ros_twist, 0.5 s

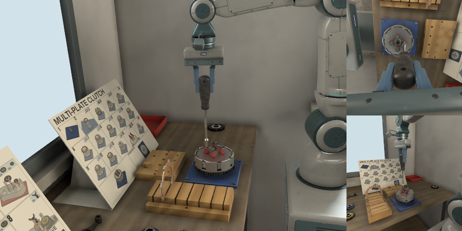R 422 67 1105, 0 1 -100, 99 14 0, 31. Base. Camera 230 1056 1402, 27 -90 -35, -96 -26 -6

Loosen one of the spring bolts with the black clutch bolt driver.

twist: {linear: {x: -0.001, y: 0.000, z: 0.000}, angular: {x: 0.01, y: 0.00, z: 2.13}}
gripper: {position: 0.000}
cmd_vel: {linear: {x: 0.000, y: 0.000}, angular: {z: 0.000}}
